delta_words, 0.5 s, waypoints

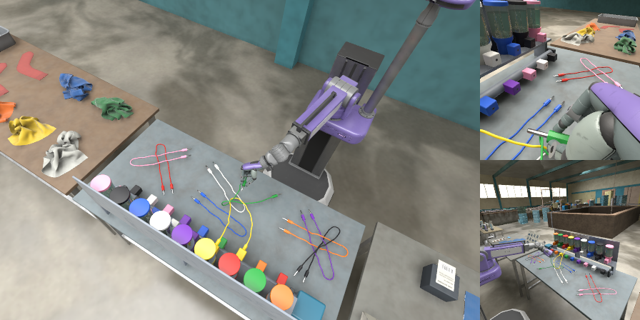R 87 1118 625, -21 83 -52, -92 1 39, 0, tips 14 36 121, 16 59 122, 7 33 70, -8 29 64, -17 31 56. Base. Camera 1309, 5 83 56, 100 -6 0

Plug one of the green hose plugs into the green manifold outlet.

R left 37 up 6 away 31 tipaway 1 cw 8t507525488i505474489m500500500r500499499l501500500 B500500500
